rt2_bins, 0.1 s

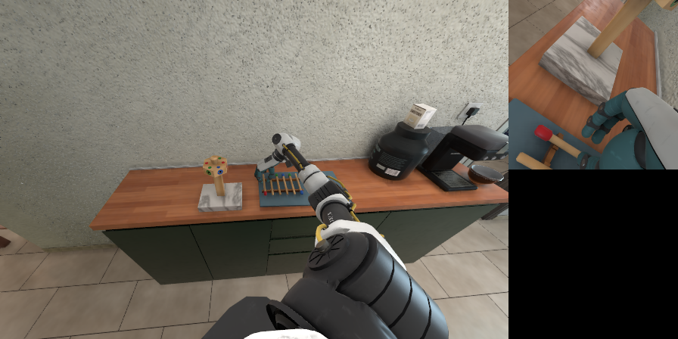R 456 -525 73, 0 0 -100, 67 75 0, 16, tips 15 31 124, 23 62 126, 6 63 125, -10 40 66, -22 39 60. Base. Head -44 40. Camera 52 -66 659, 55 -53 -65, -69 -72 0

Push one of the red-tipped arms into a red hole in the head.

0 128 128 126 128 128 128 213 128 128 128 128 128 128 128 128 128 128 128 128 128 128 128 128 128 128 128 128
